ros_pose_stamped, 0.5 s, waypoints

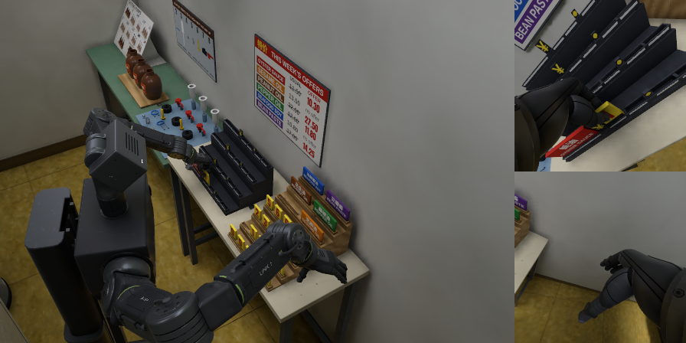R 528 -226 406, 0 0 -100, 100 0 0, 81, tips 13 -10 103, 18 89 104, 3 90 105, -11 90 102, -24 88 86. L 309 558 72, 2 1 -100, -93 -37 -2, 0, tips 13 -32 105, 14 -49 106, 6 -36 59, -8 -34 52, -18 -33 48. Base. Camera 251 -849 1344, 14 73 -67, 98 -19 0
right_pose: {position: {x: 0.5279, y: -0.2260, z: 0.4058}, orientation: {x: -0.707, y: -0.707, z: 0.000, w: 0.000}}
right_gripper: {position: 0.0806}
right_thumb: {thumb_x: 0.0125, thumb_y: -0.0103, thumb_z: 0.1033}
right_index: {index_x: 0.0177, index_y: 0.0890, index_z: 0.1043}
right_middle: {middle_x: 0.0033, middle_y: 0.0896, middle_z: 0.1053}
right_ring: {ring_x: -0.0105, ring_y: 0.0899, ring_z: 0.1022}
right_little: {little_x: -0.0237, little_y: 0.0878, little_z: 0.0858}
left_pose: {position: {x: 0.3092, y: 0.5583, z: 0.0718}, orientation: {x: -0.826, y: 0.563, z: -0.007, w: 0.009}}
left_gripper: {position: 0.0000}
left_thumb: {thumb_x: 0.0128, thumb_y: -0.0318, thumb_z: 0.1050}
left_index: {index_x: 0.0135, index_y: -0.0487, index_z: 0.1059}
left_middle: {middle_x: 0.0055, middle_y: -0.0364, middle_z: 0.0593}
left_ring: {ring_x: -0.0082, ring_y: -0.0345, ring_z: 0.0525}
left_little: {little_x: -0.0182, little_y: -0.0331, little_z: 0.0478}
base: {forward: 0.0000, left: 0.0000, turn_left: 0.000}

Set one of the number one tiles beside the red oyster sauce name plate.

right_pose: {position: {x: 0.5280, y: -0.2257, z: 0.4057}, orientation: {x: -0.707, y: -0.707, z: 0.000, w: 0.001}}
left_pose: {position: {x: 0.3088, y: 0.5583, z: 0.0615}, orientation: {x: -0.826, y: 0.563, z: -0.007, w: 0.009}}
left_thumb: {thumb_x: 0.0136, thumb_y: -0.0367, thumb_z: 0.1037}
left_index: {index_x: 0.0143, index_y: -0.0436, index_z: 0.1044}
left_middle: {middle_x: 0.0055, middle_y: -0.0364, middle_z: 0.0592}
left_ring: {ring_x: -0.0083, ring_y: -0.0336, ring_z: 0.0531}
left_little: {little_x: -0.0182, little_y: -0.0331, little_z: 0.0481}
base: {forward: -0.0001, left: 0.0001, turn_left: 0.000}
